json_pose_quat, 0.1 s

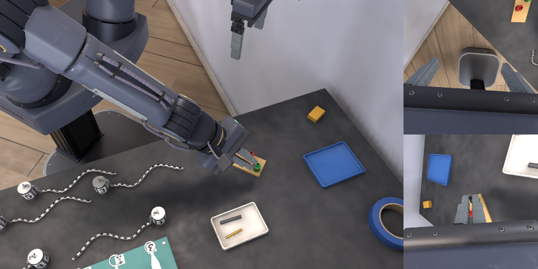R 628 -70 86, 59 35 -73, -24 -79 -57, 5. L 503 133 235, 0 0 -100, 0 -100 0, 110. Camera 716 -450 738, -28 49 -83, 86 51 2
{"right": {"position": [0.628, -0.070, 0.086], "rotation": [0.254, -0.907, 0.206, -0.265], "gripper": 0.005}, "left": {"position": [0.503, 0.133, 0.235], "rotation": [0.000, -1.000, 0.000, 0.001], "gripper": 0.110}}

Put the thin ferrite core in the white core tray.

{"right": {"position": [0.633, -0.080, 0.084], "rotation": [0.281, -0.890, 0.276, -0.231], "gripper": 0.000}}
